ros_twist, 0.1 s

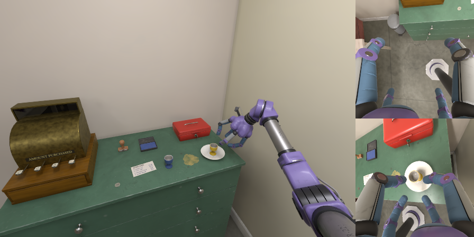R 726 -538 143, 46 32 -83, -68 -48 -56, 67, tips 0 -44 179, 43 0 179, 0 43 179, -43 0 179. L 345 369 378, 30 11 -95, 67 -73 12, 195, tips 0 110 179, 110 0 179, 0 -110 179, -110 0 179. Camera 106 -31 659, 84 -30 -46, -34 -94 0

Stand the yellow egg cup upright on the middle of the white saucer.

finished: true
